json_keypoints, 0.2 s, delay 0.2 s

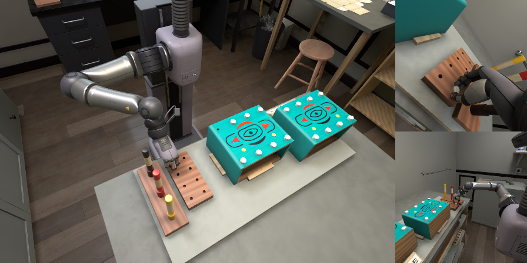R 464 -250 60, 0 0 -100, 100 0 0, 14, tips 12 26 105, 20 53 106, 5 52 106, -8 34 55. Base. Camera 800 -374 708, -50 33 -80, 49 87 4
{"arm": {"points": [463.8, -249.9, 180.0, 446.5, -250.5, 60.1, 480.9, -250.4, 60.0], "thumb": [12.4, 25.9, 104.8], "index": [19.6, 53.4, 106.1], "middle": [4.9, 52.5, 105.9], "ring": [-8.2, 33.6, 55.1]}, "base": [0.0, 0.0, 0.000]}

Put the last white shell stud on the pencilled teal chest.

{"arm": {"points": [464.2, -250.0, 175.1, 453.4, -250.5, 55.1, 473.4, -250.5, 55.0], "thumb": [12.8, 30.8, 103.5], "index": [19.6, 45.5, 105.2], "middle": [4.9, 48.6, 104.5], "ring": [-8.0, 33.5, 54.7]}, "base": [-0.1, 0.1, 0.000]}
